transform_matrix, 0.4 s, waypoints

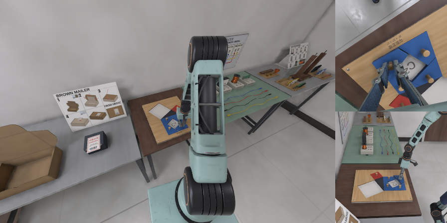R 488 -135 46, 14 -3 -99, 13 99 -1, 16. Base. Camera -2 114 752, 67 -18 -72, -26 -96 0
matrix: -0.982 0.131 0.137 0.488 0.127 0.991 -0.031 -0.135 -0.140 -0.013 -0.990 0.046; gripper: 0.016
base: 0.000 0.000 0.000

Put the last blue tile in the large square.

matrix: -0.983 0.128 0.135 0.490 0.126 0.992 -0.026 -0.132 -0.137 -0.009 -0.991 0.040; gripper: 0.000
